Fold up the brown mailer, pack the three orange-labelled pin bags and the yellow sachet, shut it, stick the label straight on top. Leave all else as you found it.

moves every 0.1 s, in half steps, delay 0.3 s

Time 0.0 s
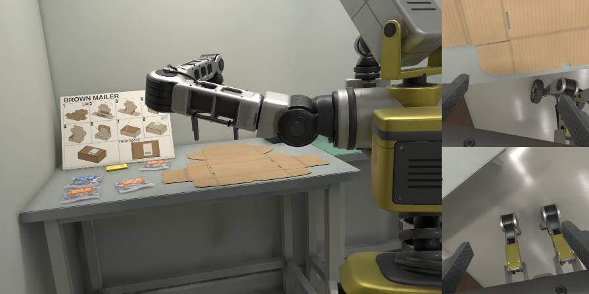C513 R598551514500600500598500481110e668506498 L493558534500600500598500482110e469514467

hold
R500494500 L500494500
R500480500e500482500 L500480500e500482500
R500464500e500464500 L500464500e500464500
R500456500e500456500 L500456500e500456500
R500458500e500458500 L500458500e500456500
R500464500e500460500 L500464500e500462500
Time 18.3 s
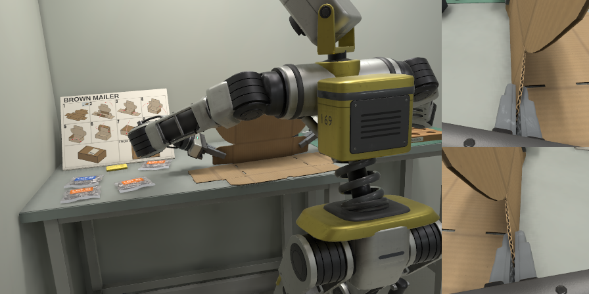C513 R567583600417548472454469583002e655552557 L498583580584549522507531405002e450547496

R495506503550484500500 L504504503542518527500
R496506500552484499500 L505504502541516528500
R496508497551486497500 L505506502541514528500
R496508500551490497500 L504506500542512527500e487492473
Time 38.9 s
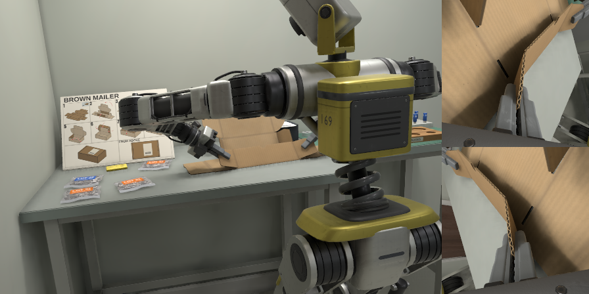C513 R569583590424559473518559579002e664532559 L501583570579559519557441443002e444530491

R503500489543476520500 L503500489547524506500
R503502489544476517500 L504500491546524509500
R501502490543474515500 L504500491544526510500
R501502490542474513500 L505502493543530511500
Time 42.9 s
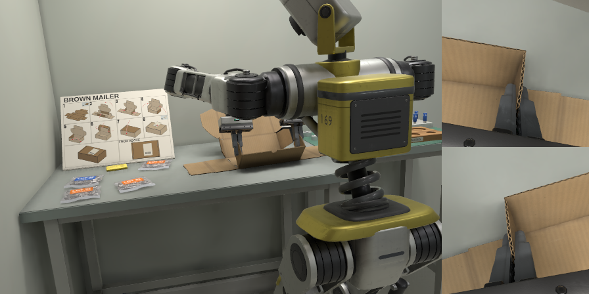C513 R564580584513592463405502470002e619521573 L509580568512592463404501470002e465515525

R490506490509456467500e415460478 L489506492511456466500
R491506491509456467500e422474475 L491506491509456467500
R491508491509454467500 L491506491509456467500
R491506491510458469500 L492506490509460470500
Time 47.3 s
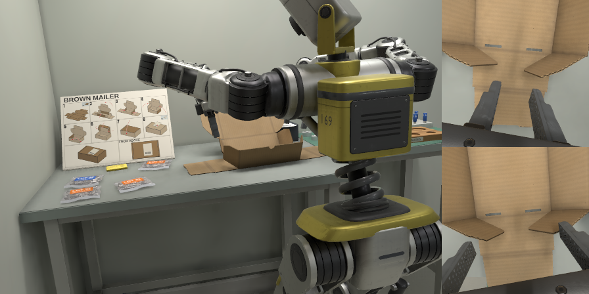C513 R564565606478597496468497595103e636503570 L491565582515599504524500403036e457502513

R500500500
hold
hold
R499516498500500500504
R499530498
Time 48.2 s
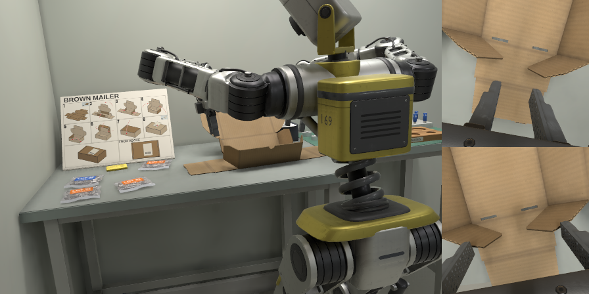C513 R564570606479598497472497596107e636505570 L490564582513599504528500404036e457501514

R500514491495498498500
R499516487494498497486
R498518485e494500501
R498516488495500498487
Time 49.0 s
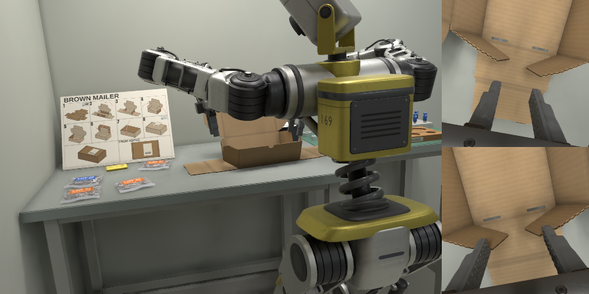C513 R564572604480598495473499596065e636505571 L491564582513599504528500404036e457501514

R493520495
R493516495498498501490
hold
R496512497
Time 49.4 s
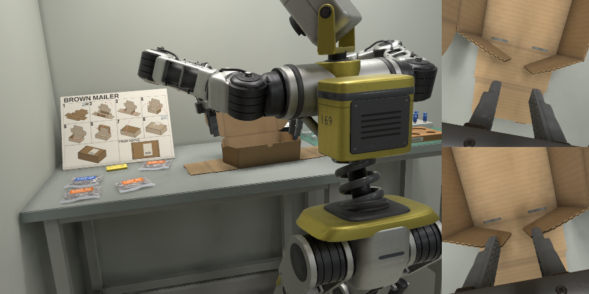C513 R563573603480598495473499596040e635506571 L491564582513599504528500404036e457501514

R496512497499500498500
hold
hold
hold
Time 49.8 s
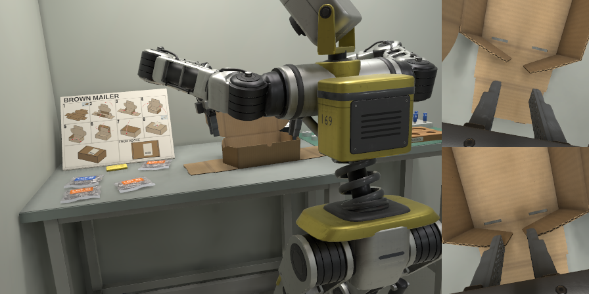C513 R562574603480598495472500596029e635506571 L491564582513599504528500404036e457501514

L498534501497500504503
L499564503498500508500
L509566504497500511500
L523550508497500511500e524508530
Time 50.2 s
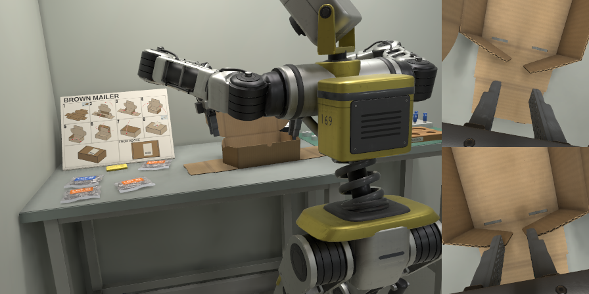C513 R562574603480598495472500596029e635506571 L490567582512599503528500404039e457502514

L544530514498500508500e535500538
L561512519498500508510e544496542
L569502521498500508500e548496542
L569500521498500505527e550498541
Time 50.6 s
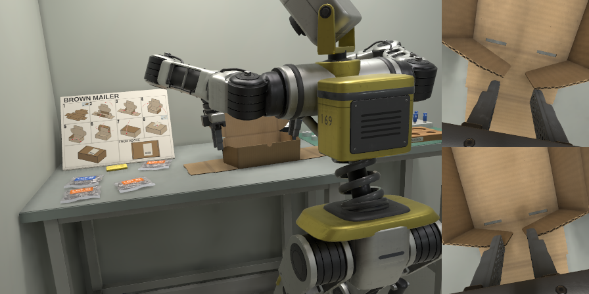C513 R562574603480598495472500596029e635506571 L496578584505600501528500404039e462505521

L565500519e546498534
L560502517500500500534e541500528
L538500511
L514500504
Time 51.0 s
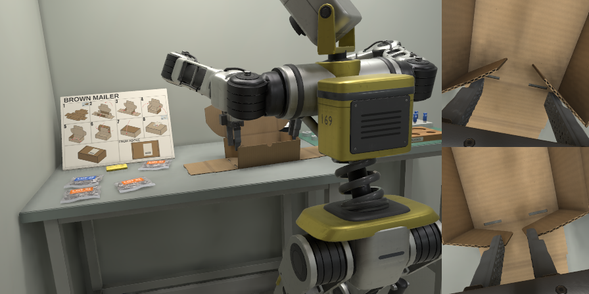C513 R562574603480598495472500596029e634506571 L510578588500600500528500404076e473504530

hold
L498496501500502500490
L493466499500502500490
L483438498501500497490
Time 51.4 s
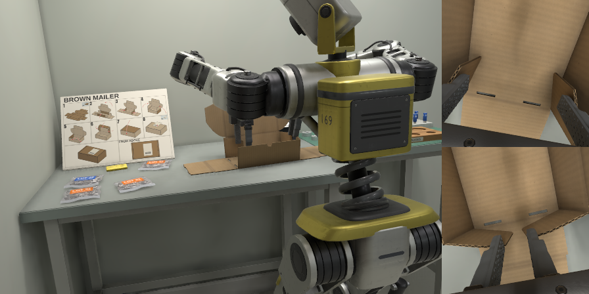C513 R562574603480598495472500596029e634506571 L515578589500600500528500404109e476504532

L457442489502498495473
L430464481501498490460e443486451
L419482478503494489473e437496444
L419492478501488490483e444504449
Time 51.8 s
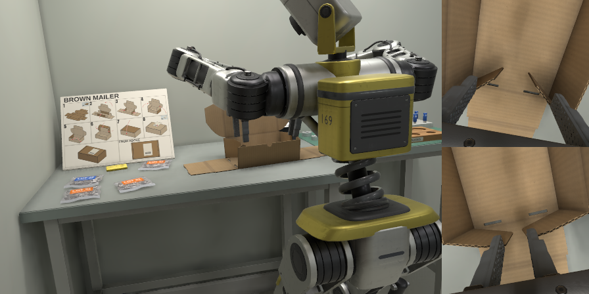C513 R562574603480598495472500596029e634506571 L511568588502600501528500404072e472500528

L430504481499474494500e458504457
L441514485499460498494
L450520489498452501500
L455524488496448502495
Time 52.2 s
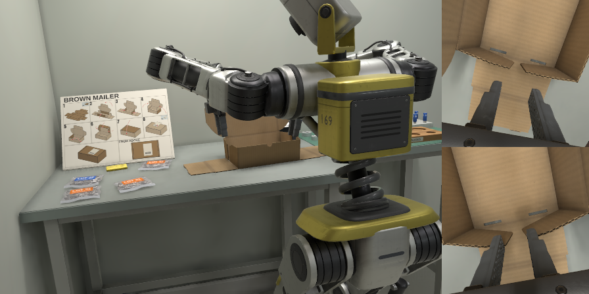C513 R562574603480598495472500596029e634506571 L494566583509600503538499408034e460500517

L457526487495446503500
L456526490496446502495e490502485
L456526490496446502500e490502485
L457524489496448502495e491502487
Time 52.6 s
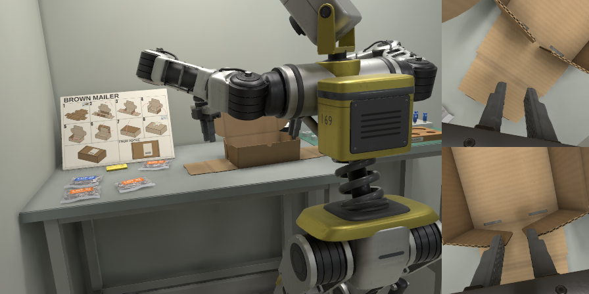C513 R562574603480598495472500596029e634506571 L483571580506600504570498429023e456502512

L455526488496448502500
L456526490496446502495
L457526487496446502500
L457524487496446502493e487522489
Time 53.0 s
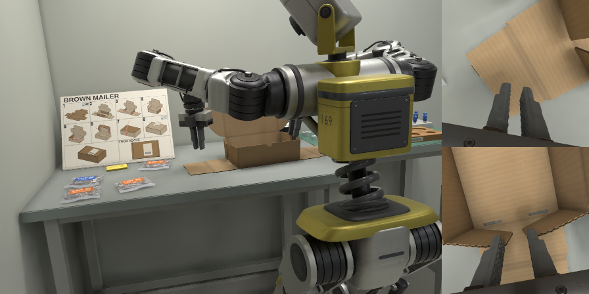C513 R562574603480598495472500596029e634506571 L474576578503600504593498463013e453503509

L457526487496446502500
L459526488496450502500
L468530492496460502500
L477536495498470501500
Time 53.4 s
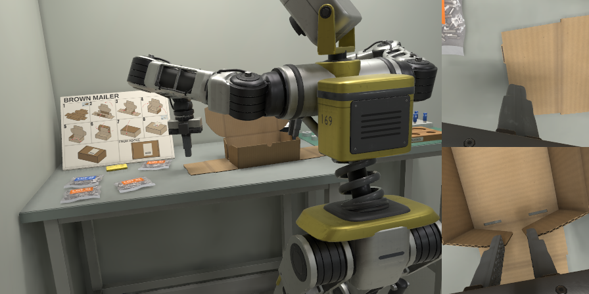C513 R562574603480598495472500596029e634506571 L464582575501600502600499504000e451506506

L490542499498484501500
L498540501500494500500
L503526501
hold
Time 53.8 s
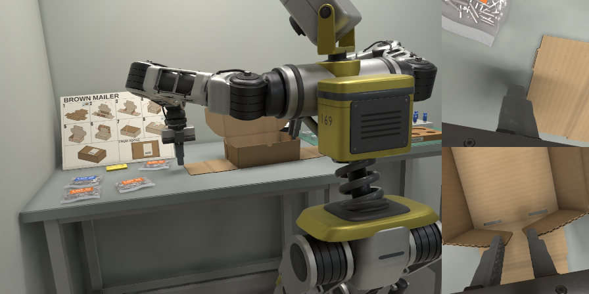C513 R562574603480598495472500596029e634506571 L459589573500600500596500527000e450510506

hold
L506500503
L514500504
L519500505
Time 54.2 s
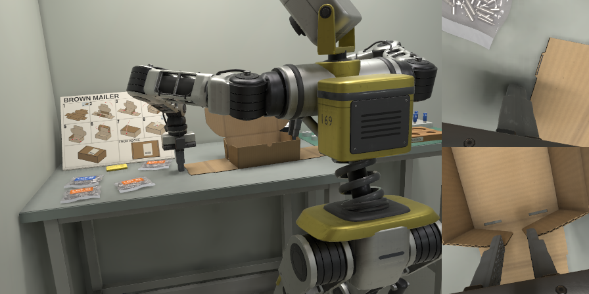C513 R562574603480598495472500596029e634506571 L459593573500600500596500528000e450511507

L516498505
L511496503
L509492504
L509490504
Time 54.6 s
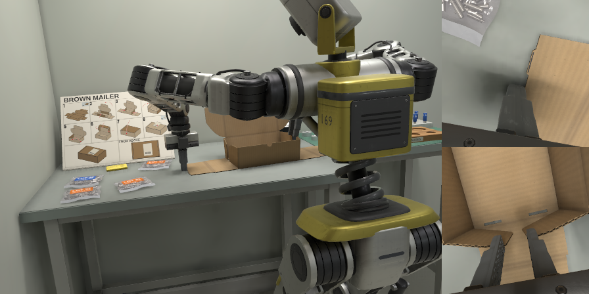C513 R562574603480598495472500596029e634506571 L462592574500600500596500528000e451511508

L509490504502500495500e501488497
L511492503505500481500e491500484
L512492505510500465500e482516471
L512494505512502455500
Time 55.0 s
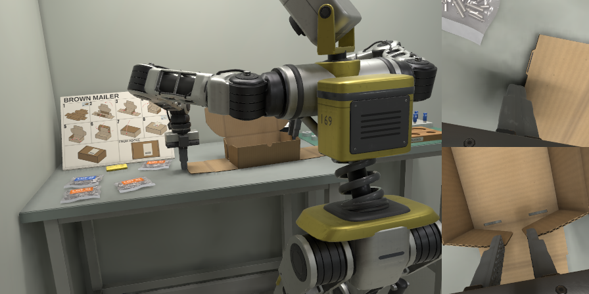C513 R562574603480598495472500596029e634506571 L462591574500600500596500528000e451510508

L514496504514502451500
L514496504515500448500
L515494506515500448500
L520484507515502448500
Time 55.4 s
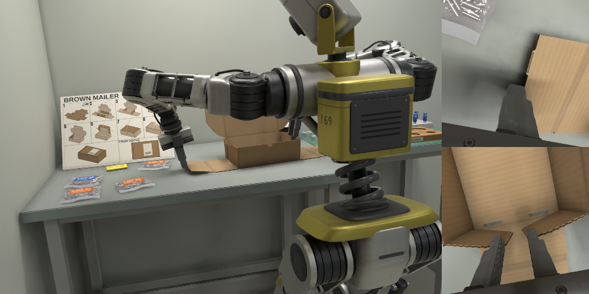C513 R562574603480598495472500596029e634506571 L463589574529595508592470527000e447515501

L531474510515502448500
L546480513513500454500
L558496518510500465500
L565516519505502479500
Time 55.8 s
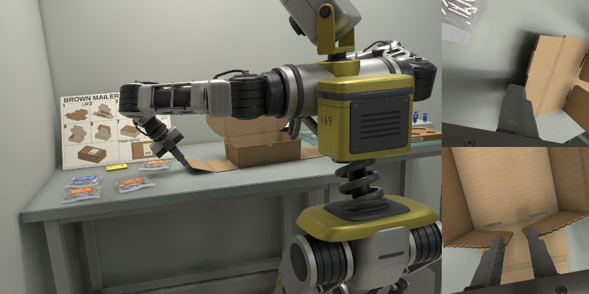C513 R562574603480598495472500596029e634506571 L465585575561577518574436521000e445523498

L568522520501502490500e509528511
L554494516503500489500e503524501
L537462509506500483500e499516494
L530448509505500481500e499508494
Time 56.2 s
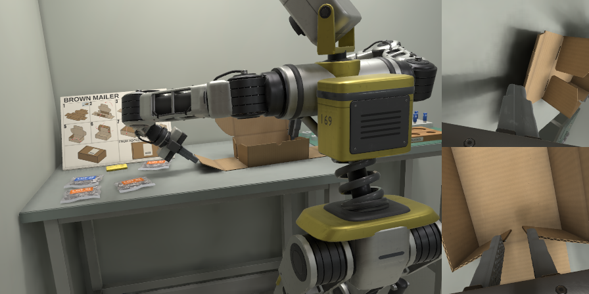C513 R562575603480598494472500596030e634507571 L477587579573564521562424518000e447529499

L532458508505500484540e500508496
L516492505504500486540e504520498
L495524498501500490540e507530496
L495522498502500495518
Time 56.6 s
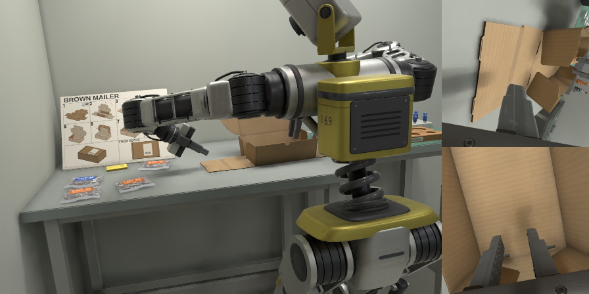C513 R562576603480598494472500596030e634507571 L485578581581554523552416515012e446531498

L504506503
L506498503
hold
hold
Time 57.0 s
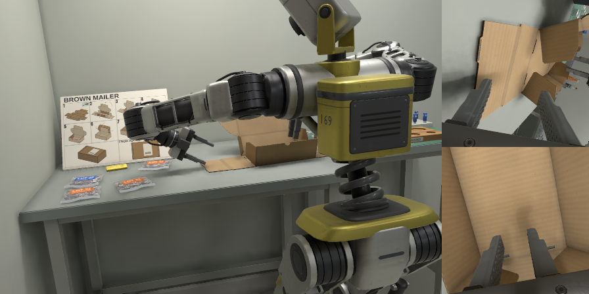C513 R562576603480598494472500596030e634507571 L485581581583550524548413514057e447536498

R495526498503500489516 L477496492495500519478
R489552497506500478530 L456492486488500536460
R485562494509500475500 L446490484487500543469
R486556496508500477500e438508504 L448494485487500543482
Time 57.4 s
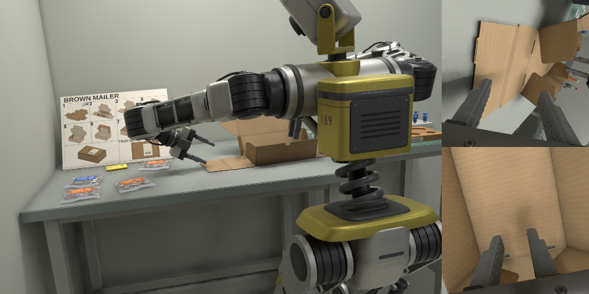C513 R562578603483598495472500596046e632507572 L483580580580555523553416515046e447534498

R492548498504500486500 L451498486487500546500
R492536498502500495500 L454504487487500546500
R481520495 L460512490486500549500
R465508490 L465518490484500550500e505470518
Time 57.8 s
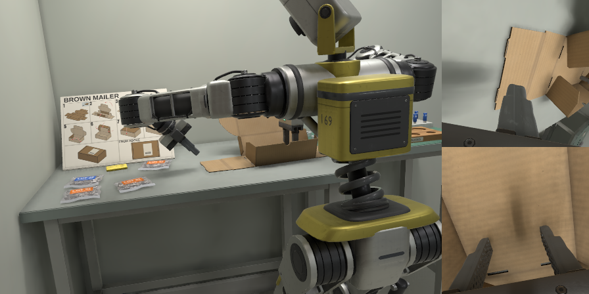C513 R559590602499600500472500596060e620510573 L472579577557580517577440522000e445526496

R451508486 L466522492485500552500e508472518
R450508484 L468524492486500549500e511480524
R452508483 L477528495488500541500
R453508485 L482532496491502530500
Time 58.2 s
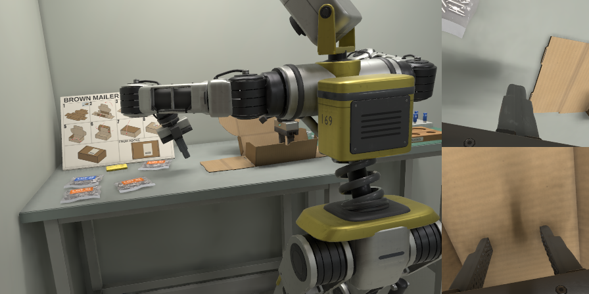C513 R553592601500600500472500596060e614512573 L464582574523597507593476527000e446520499

R469512490 L492538498495500516500
R487516493 L500544500
R494516497 L501530502
hold
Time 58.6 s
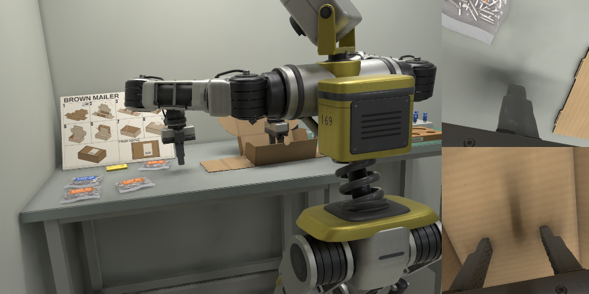C513 R545592598500600500472500596060e608513572 L460589573500600500596500528000e448519504

hold
L528496510
L555494517
L563496520
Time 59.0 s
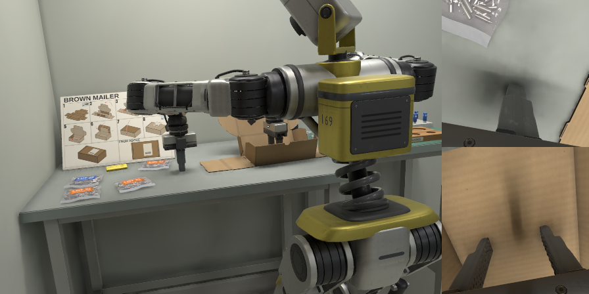C513 R545592598500600500472500596060e607513572 L460592573500600500596500528000e448521504

L555500517
L539506513e513496523
L525510509
L517506506
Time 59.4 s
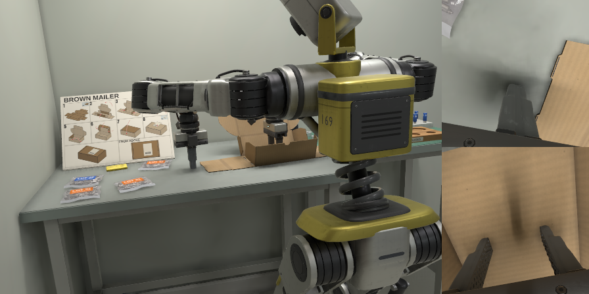C513 R545592598501600500472500596060e607513572 L472591577500600500596500528000e452521510

L515504506
L509502504
L506500503
L506492503
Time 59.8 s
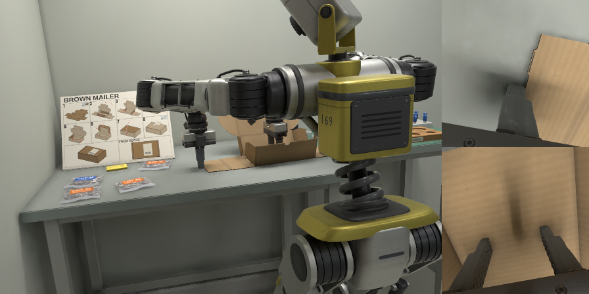C513 R545592598501600500472500596060e607513572 L477592578500600500596500528000e453520512

L509482504
L512472505
L515464506
L522460506
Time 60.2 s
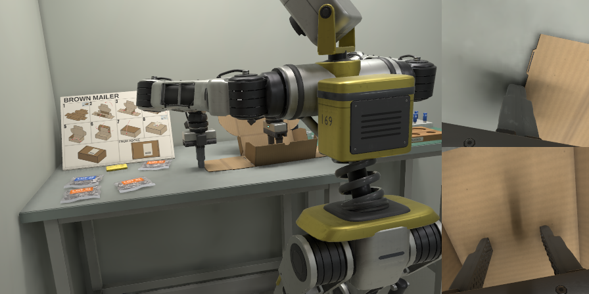C513 R545592598501600500472500596060e607513572 L477591578499600500596501528000e453520512

L528458510
L536460512
L544466514
L550472516
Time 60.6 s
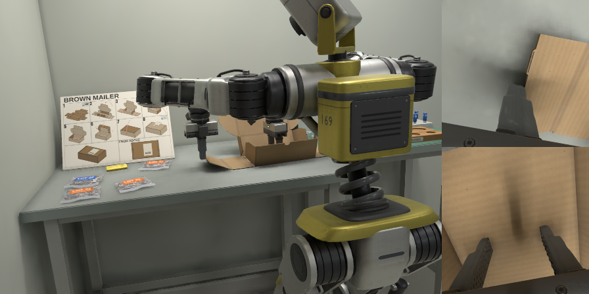C513 R545592598501600500472500596060e607513572 L480582579499600500596501528000e454516513

R496510497499500503504 L544484514e519486522
R510484501 L504508503
R526450506499500503514e535462501 L457524489501500497500
R539418513498502505500 L446530484504500486500
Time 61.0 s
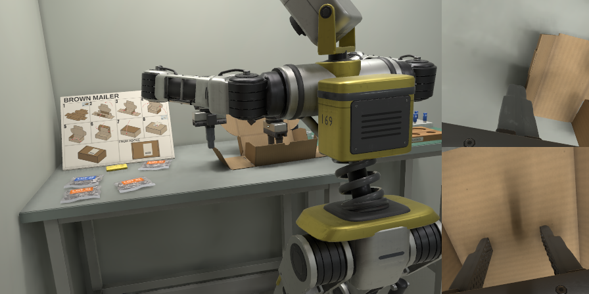C513 R545592598500600500472500596060e607513572 L489575582500600500596500528000e457513517

R545412512497500511509 L457528487508500473500
R552420515496500514500 L470528491513500457500
R555430517496500514507 L481526495516500446500
R567450522498500513500e577482490 L489524497517500440500
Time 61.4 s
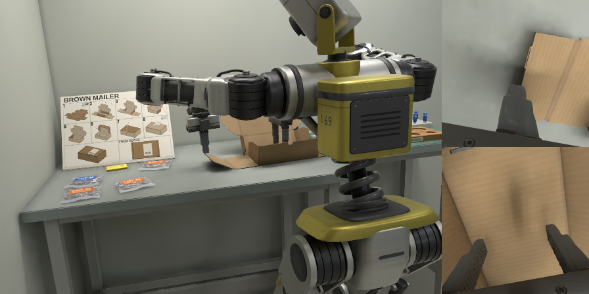C513 R552577600496600499472500596083e619505572 L480581579510599503595490528000e452517510

R579470527498500513505e579490486 L496520500517500440500
R587484529498500513500 L501518502517500440500
R584494529498500513500 L503518501517500445500
R553500517 L500510500511500466500
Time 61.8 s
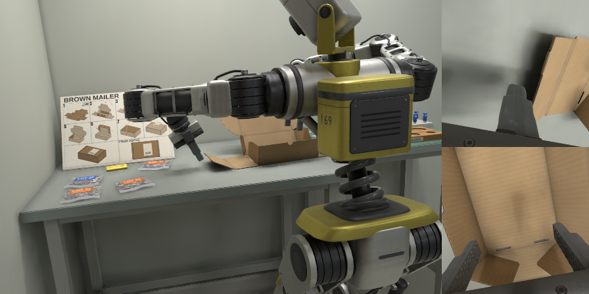C513 R567565605485599497472499596095e636501570 L477586578551585514581447524000e447527500

R517500506499500503500 L500504500505500488500
hold
hold
hold
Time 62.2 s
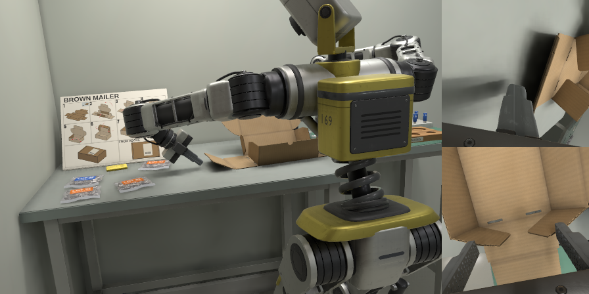C513 R579564609479598496472498596095e647503567 L477588579572567521564425518000e447534498

L500500500
R503510501500500500504
R505524502
R507534505
R510536506
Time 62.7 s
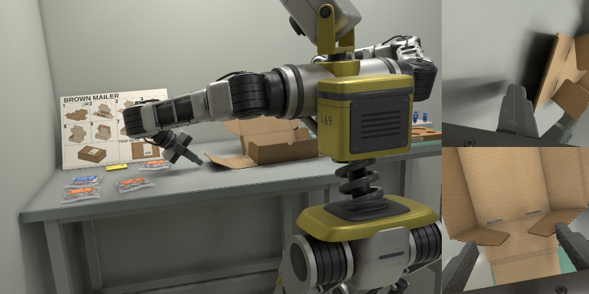C513 R579565609479598496473498596095e647504567 L477588579571567521564426518000e447534497

R507528505
hold
R500512496499500498488
R500514491496500497500
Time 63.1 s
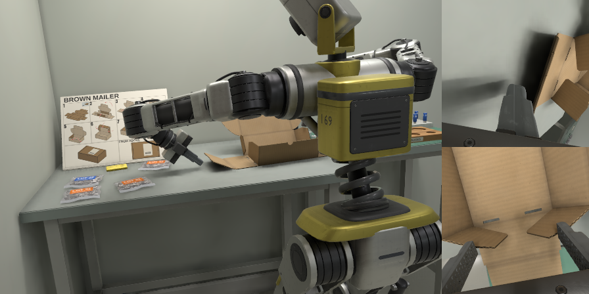C513 R581571610479598496473498596099e648507567 L477588579571567521564426518000e447534498

R499514489495498498489e496496500
R496518489495498498500e494498501
R495516491496500497488
R496520493
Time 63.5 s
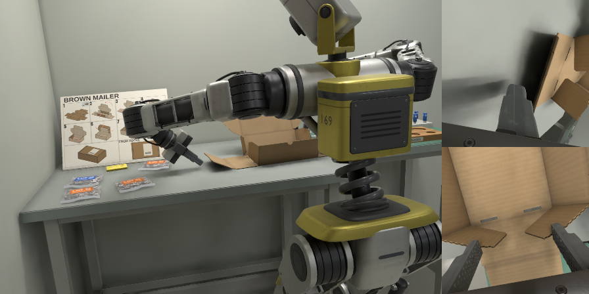C513 R581572609479598496473498596075e648506567 L477588578571567521564426518000e447535498

R495518496497500499488
R495520496
R495514496497500499489
R495514496
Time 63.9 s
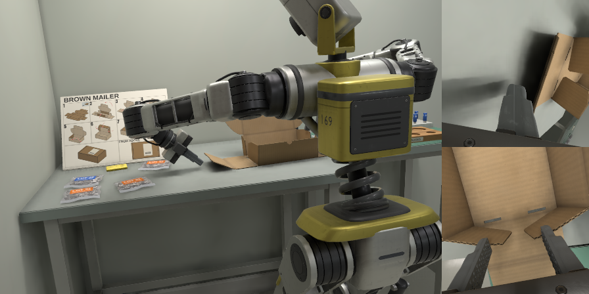C513 R580573608480598495473499596050e647507568 L477588578571567521564426518000e447535498

R496510497500500500500
hold
hold
hold
